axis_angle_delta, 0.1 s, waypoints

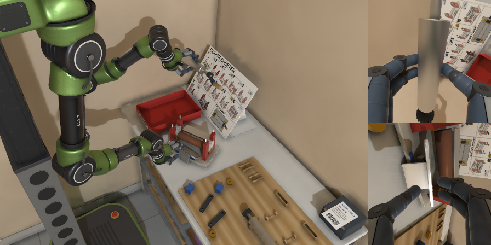R 434 -129 83, 81 21 -55, 53 16 83, 26, tips 0 -22 146, 12 21 147, -12 21 147. L 595 4 413, 86 7 -50, -50 -5 -87, 29, tips 0 24 144, 12 -22 146, -12 -22 146. Base. Camera -94 -996 1223, 39 61 -69, 84 -55 0

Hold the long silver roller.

right position: -0.1 0.0 0.1; gripper: 2.6; thumb: 0.0 0.0 0.0; index: 0.0 0.0 0.0; middle: 0.0 0.0 0.0
left position: 1.4 2.7 4.2; rotation: 0.08 -0.72 -0.68 7.0; gripper: 1.5; thumb: 0.0 -3.0 -1.4; index: 0.0 2.4 -0.9; middle: 0.0 2.5 -1.0
base: 0.0 0.0 0.0
